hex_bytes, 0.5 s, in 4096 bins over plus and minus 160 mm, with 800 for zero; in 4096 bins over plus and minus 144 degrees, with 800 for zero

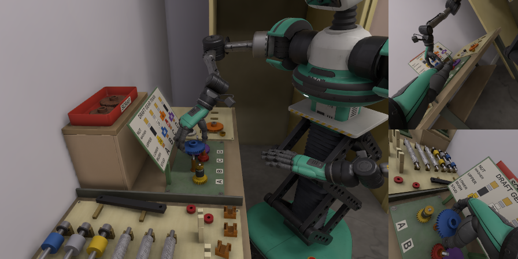R -19 436 709, -1 100 0, -88 -1 -48, 70, tips 14 3 124, 24 88 125, 6 88 125, -10 43 56, -22 42 51. L 277 497 589, -34 88 32, 66 47 -58, 30, tips 55 -104 74, 27 -144 97, 4 -153 102, -17 -145 98, -40 -122 85. Base. Camera 547, -2 47 88, 100 3 0

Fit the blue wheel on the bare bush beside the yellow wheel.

81681283B8008008006D5800800800800800800800800800800800800800800800800800800800800800B01800800800800800800800800800800800800800800800800800800
